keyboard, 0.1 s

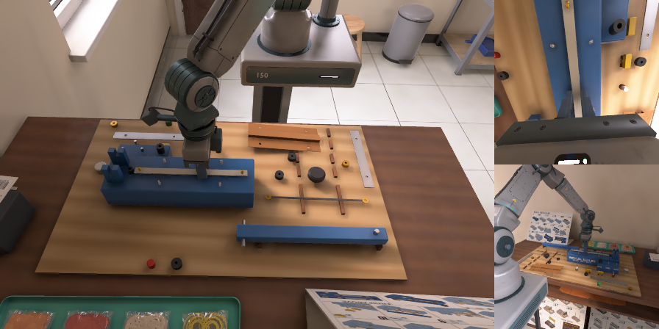R -83 556 439, 0 100 0, 2 0 100, 15. Base. Camera 646, 2 77 63, 100 -3 0

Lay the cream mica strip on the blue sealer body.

> z10
